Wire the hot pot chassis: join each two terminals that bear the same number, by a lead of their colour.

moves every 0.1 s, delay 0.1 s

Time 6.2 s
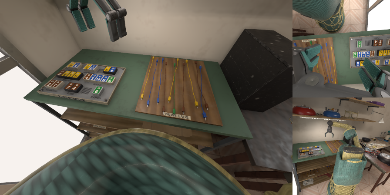C553 R468527326500600500415500553112e583493300 E532552

hold
B500500501
B500500505
B500500510
B500500515
B500500519
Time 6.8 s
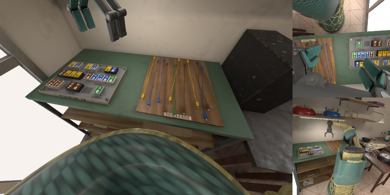C553 R468527326500600500415500553112e583493300 E532552

B500500524
R499500500 B500500529
B500500534
B500500538
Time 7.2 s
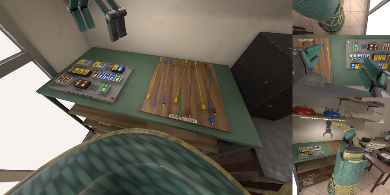C553 R468527326500600500415500553112e583493300 E532552

B500500542
B500500546
B500500550
B500500554
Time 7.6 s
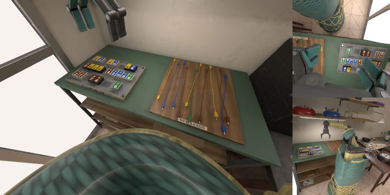C553 R468527326500600500415500553112e583493300 E532552

B500500558
B500500561
R499500500 B500500564
B500500567
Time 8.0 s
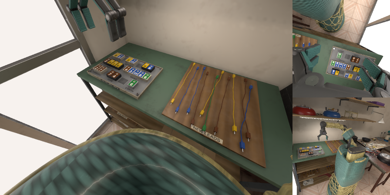C553 R468527326500600500415500553112e581493302 E532552

B500500571
B500500573
B500500575
B500500577
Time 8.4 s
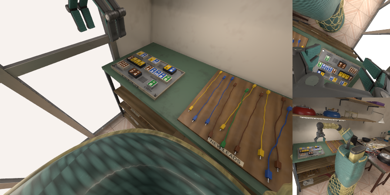C553 R468527326500600500415500553112e583493300 E532552

B500500579
R499500499 B500500581
B500500583
B500500583
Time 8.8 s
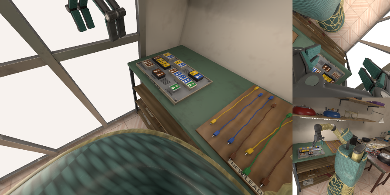C553 R468527325500600500415500553112e580493303 E532552

B500500584
B500500585
B500500585
B500500585
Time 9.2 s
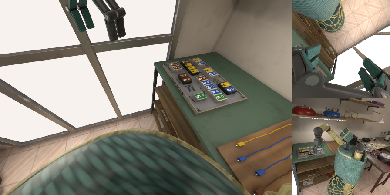C553 R468527325500600500415500553112e583493300 E532552

B500500585
B500500584
B500500583
B500500582
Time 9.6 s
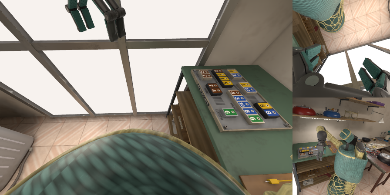C553 R468527325500600500415500553112e583493300 E532552

B500500581
B500500579
B500500577
B500500575
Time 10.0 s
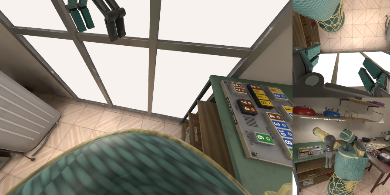C553 R468527325500600500415500553112e583493300 E532552

B500500572
R500500500 B500500569
B500500567
B500500564
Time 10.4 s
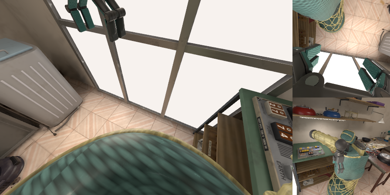C553 R468527325500600500415500553112e583493300 E532552

B500500560
B500500557
B500500553
B500500549
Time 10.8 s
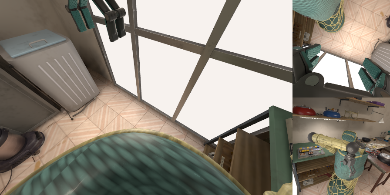C553 R468527325500600500415500553112e581493301 E532552

R501500500 B500500545
B500500541
B500500536
B500500532
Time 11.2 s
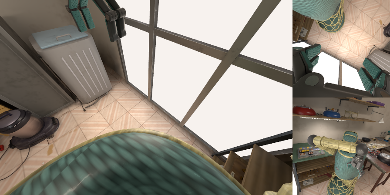C553 R468527326500600500415500553112e583493300 E532552

B500500528
B500500523
B500500518
R501499500 B500500513
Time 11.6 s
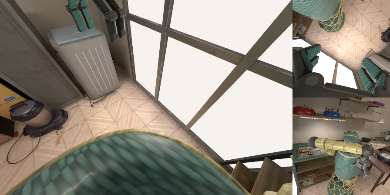C553 R468527325500600500415500553112e583493300 E532552

B500500509
hold
B506500501
B519500500
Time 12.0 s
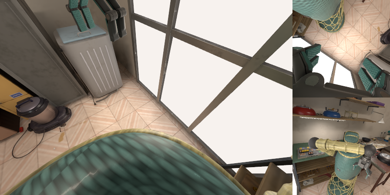C553 R468527326500600500415500553112e583493300 E532552

B533500499
B545500499
B553500500
B556500500
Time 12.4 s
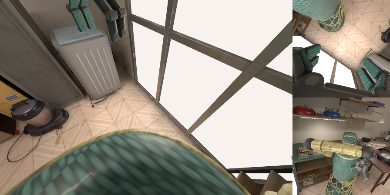C553 R468527326500600500415500553112e585493302 E532552

B555500500
B549500500
B539500500
B526500500
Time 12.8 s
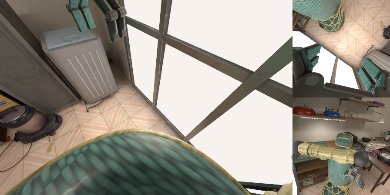C553 R468527326500600500415500553112e583493299 E532552

hold
B502500497
B500500491
B500500484
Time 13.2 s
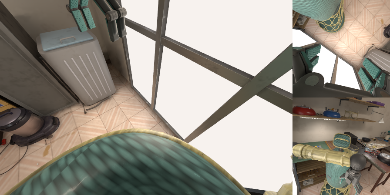C553 R468527326500600500415500553112e584493299 E532552

B501500477
R500500499 B501500471
B500500465
R501500500 B501500459
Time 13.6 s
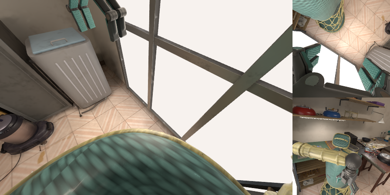C553 R468527326500600500415500553112e583493300 E532552

B501500454
B501500448
B502500443
B502500439
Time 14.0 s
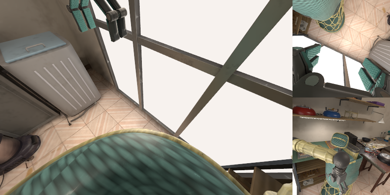C553 R468527326500600500415500553112e583493299 E532552

B502500435
B502500431
B503500427
R501500500 B503500424
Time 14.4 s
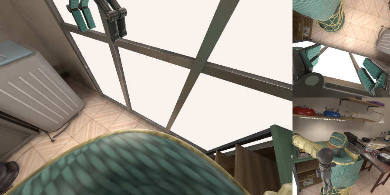C553 R468527326500600500415500553112e586493297 E532552

B502500422
B502500420
B503500418
B503500417
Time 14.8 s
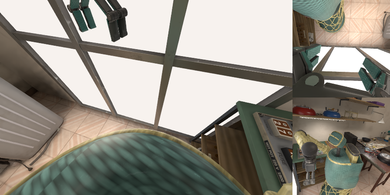C553 R469527326500600500415500553112e584493300 E532552

B503500417
B503500418
B503500418
B502500419
